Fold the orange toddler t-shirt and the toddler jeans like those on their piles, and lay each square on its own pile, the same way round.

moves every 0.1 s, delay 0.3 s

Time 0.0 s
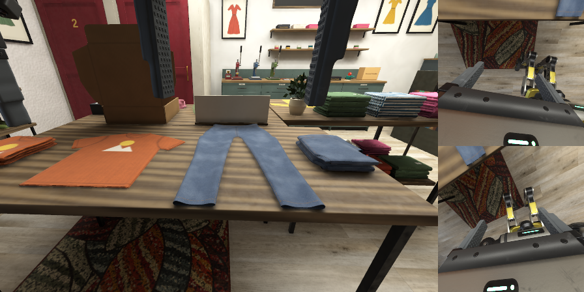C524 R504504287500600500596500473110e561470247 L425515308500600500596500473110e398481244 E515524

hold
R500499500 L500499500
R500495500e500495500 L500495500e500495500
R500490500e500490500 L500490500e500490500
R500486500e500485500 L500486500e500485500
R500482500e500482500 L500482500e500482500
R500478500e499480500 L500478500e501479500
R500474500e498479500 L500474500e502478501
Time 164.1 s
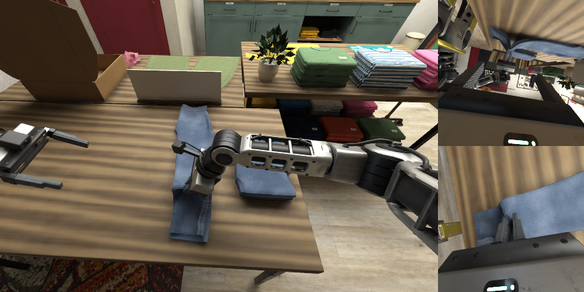C548 R478616314450587503505500600009e575565295 L415586315588547500500500600110e373533248 E500549

R500486504500500500497
R500492503500500500497
R500498501499500500497
R500500500500500500497
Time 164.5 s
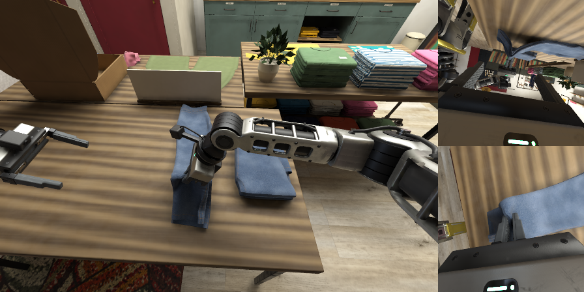C548 R478608317450587503506500600009e575560298 L415586315588547500500500600110e373533248 E500549

R500500500500500500497
R500500499500500500497
R500500500500500500497
hold
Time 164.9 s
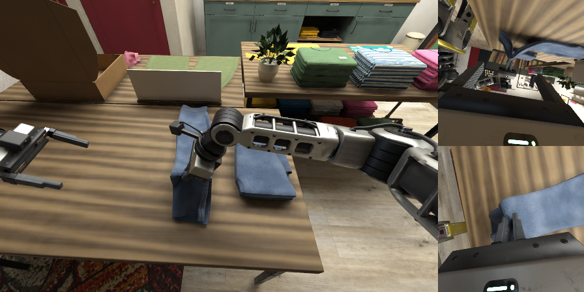C548 R478606318450587503506500600009e575559299 L415586315588547500500500600110e373533248 E500549

R500500500500500500497
R500500500500500500497
hold
R500500500500500500497
R500499499500500500497
R500498500500500500497
R500494504 L501502503
R501488507 L502504505
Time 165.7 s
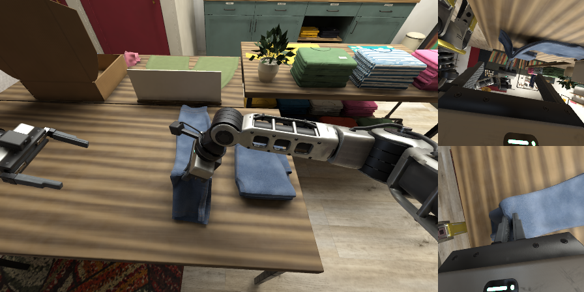C548 R478606318450587503506500600009e575559299 L415586315588547500500500600110e373533248 E500549

R501484509 L503505507500501500500
R500481510500500500497 L503506508
R500479511500500500497 L503507509
R501477512500500500497 L503507509500501501500
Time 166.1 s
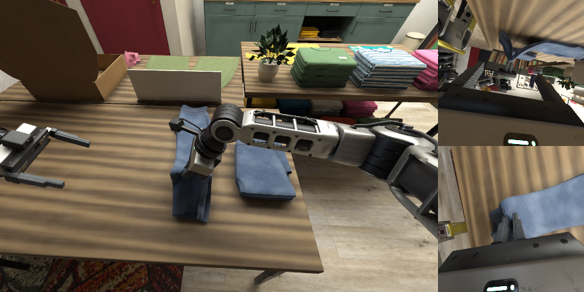C548 R478603319450587503505500600009e575558299 L416587316588547500500500600110e373533249 E500549

R501475513500500500497 L503507510
R501472513500500500497 L504508510
R501471513500500500497 L504509510500501500500
R500470512500500500497 L504509511
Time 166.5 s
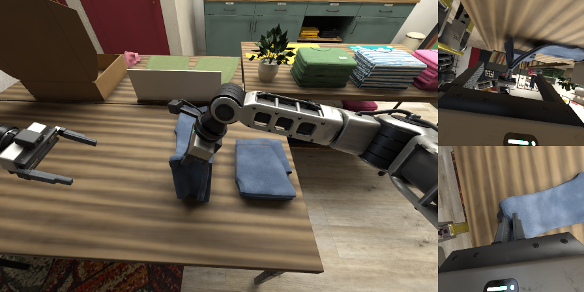C548 R478595324450587503505500600009e574553301 L417590319588547498502500600110e374535254 E500549

R500468512500500500497 L504509511500501500500
R500466510500500500497e495480506 L504509510500501501500
R501466508500500500497e497479505 L504509509
R501464506500500500497e497480504 L504510509501501501500
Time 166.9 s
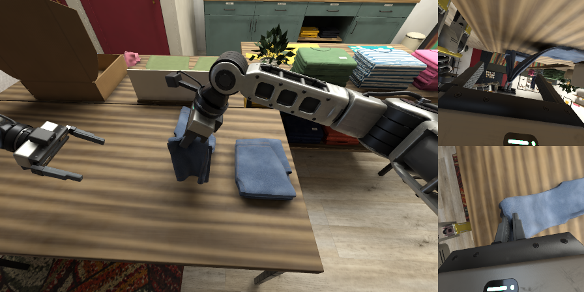C548 R479584329450587503505500600009e573547304 L418593323588548497503500600110e377538260 E500549

R500464503500500500497e495480504 L505510508
R499464501500500500497 L505510507
R500463500500500500497 L504510506
R500462500500500501497 L504509507
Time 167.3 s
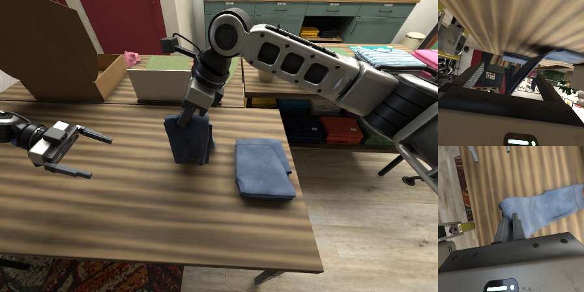C548 R479567334450587503505500600009e571538306 L420597328587548496505500600110e379541265 E500549

R500463500 L503509507
R500463500500500500497 L504509506
R500464500 L504509505500500501500
R500464500 L503509505
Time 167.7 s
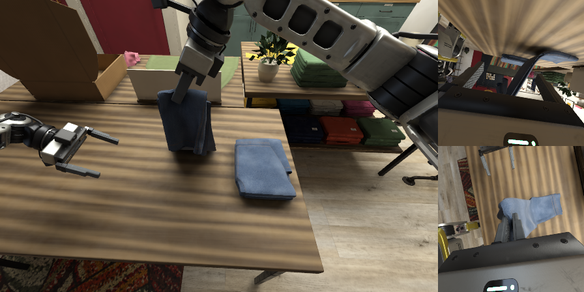C548 R479551334450587503505500600009e569530307 L422601331587549496505500600110e382544269 E500549

R500465500 L503509505
R500466500e493477498 L503508504
R500468500e494478497 L503507504
R500469500 L503507503
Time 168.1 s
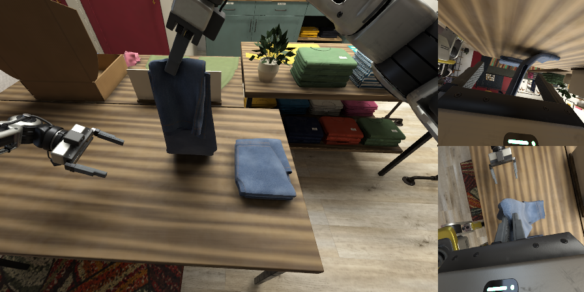C548 R479536334450587503505500600009e565521307 L424606334587549496505500600110e385546272 E500549

R500472500 L502507502
R500473500 L502506502
R500475500 L502505502500500501500
R500478500 L502504501
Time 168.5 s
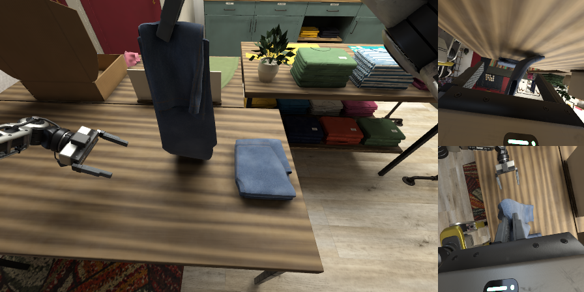C548 R479522334450587503505500600009e562512306 L425609335587549496505500600110e387548275 E500549

R500481500 L502504501
R500485500 L501504500
R500491500500500500497
L500500500
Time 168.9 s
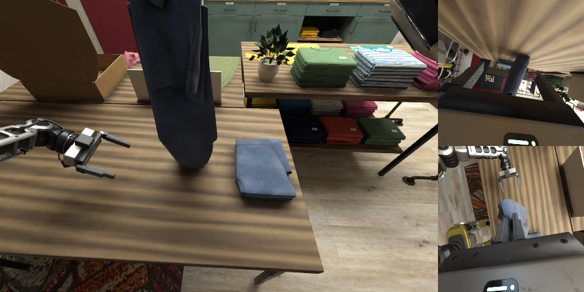C548 R479511334450587503505500600009e558505305 L426611336586550496505500600110e388550276 E500549

hold
hold
hold
hold
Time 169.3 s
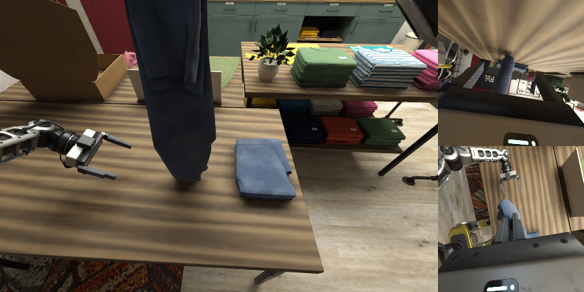C548 R479507334450587502505500600009e556503304 L426612336586550496505500600110e389550276 E500549

hold
hold
hold
L507501501500500499500
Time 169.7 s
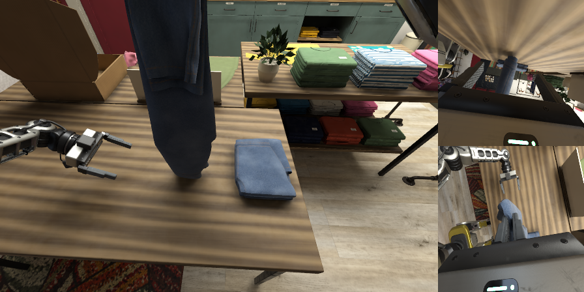C548 R479507334450587502505500600009e556503304 L426612336586550496505500600110e389550276 E500549

L514503501500500498500
L521504501500500498500
L524504501500500497500
L528504502500500496500
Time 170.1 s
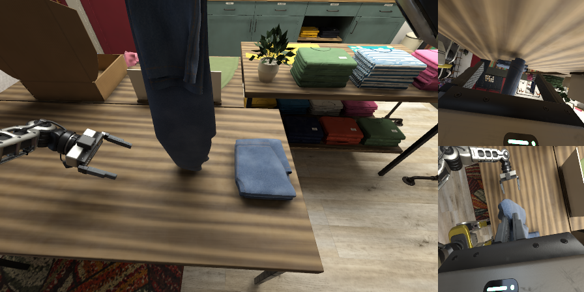C548 R479507334450587503505500600009e556503304 L427612336587550496505500600110e389550276 E500549

L530505501500500496500
L532505500499500497500e506504505
L534505500500500497500e506504505
L534505500500500497500e507506505
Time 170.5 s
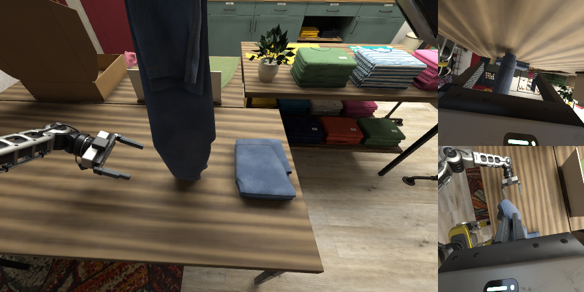C548 R479507334450587502505500600009e556503304 L438614337589546496505500600110e391553277 E500549

L533506499e507506504
L533505498
L531505497
L529504498
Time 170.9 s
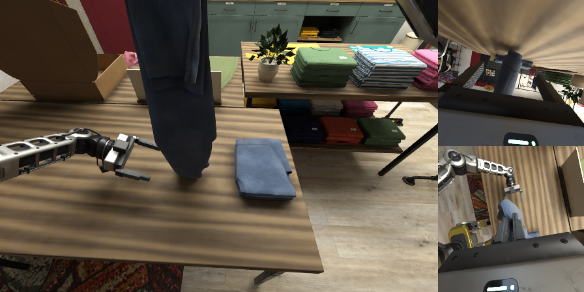C548 R479507334450587502505500600009e556503304 L452616337591541495505500600110e393555279 E500549

L525504499
L521503499
L517502499
L509501500
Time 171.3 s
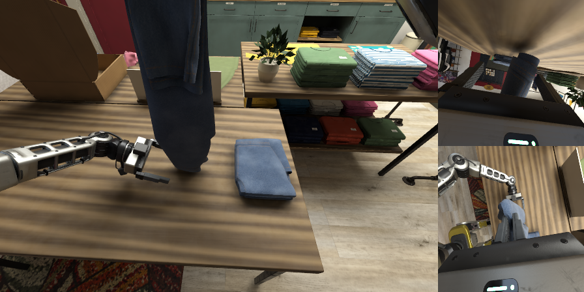C548 R479507334450587503505500600009e556503304 L466619336591541495505500600110e396557281 E500549

hold
L500500500
hold
hold
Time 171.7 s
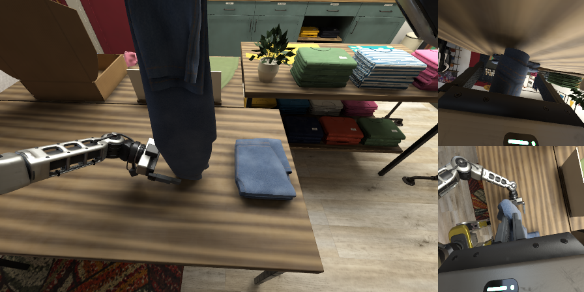C548 R479507334450587502505500600009e556503304 L473620336591541495505500600110e399559282 E500549

hold
hold
hold
hold
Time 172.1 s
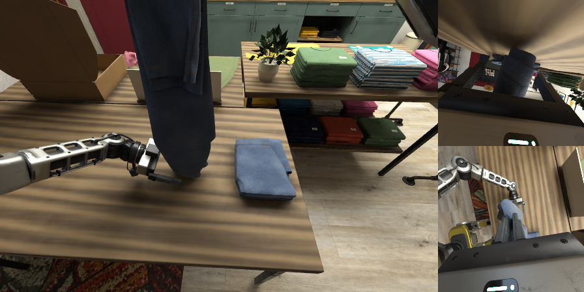C548 R479507334450587502505500600009e556503304 L473620336591541495505500600110e399559282 E500549

L500500500500500500496
hold
L500500500500500500496
hold
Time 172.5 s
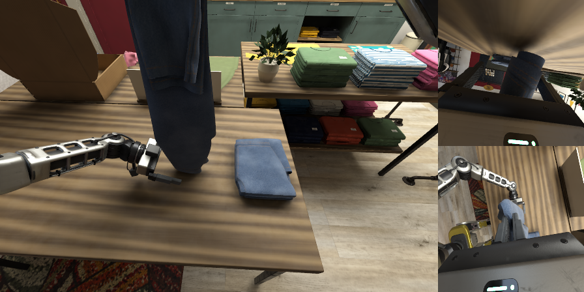C548 R479507334450587502505500600009e556503304 L473620336591541495505500600110e399559282 E500549

L500500500500500500496
hold
L500499500500500500496
hold
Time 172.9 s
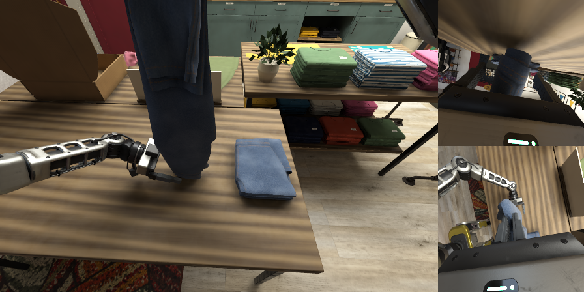C548 R479507334450587502505500600009e556503304 L473620336591541495505500600102e399559282 E500549

L500500500500500500496
hold
L500500500500500500496
hold
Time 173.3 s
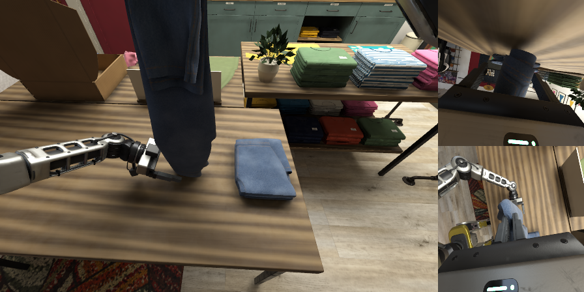C548 R479507334450587502505500600009e556503304 L473619336591541495505500600094e399559282 E500549

L500500500500500500496
hold
L500500500500500500496
hold
